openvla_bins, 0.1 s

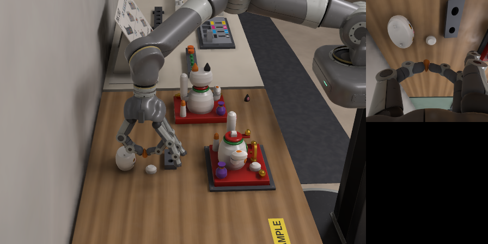R -106 87 1359, -3 91 40, 100 6 -7, 8, tips 0 -17 159, 30 103 173, 0 14 160, -30 95 176. Base. Camera 904, 0 -84 -54

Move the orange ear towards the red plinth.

142 141 117 117 128 128 0 128 128 128 128 128 128 128 128 128 128 128 128 128 128 128
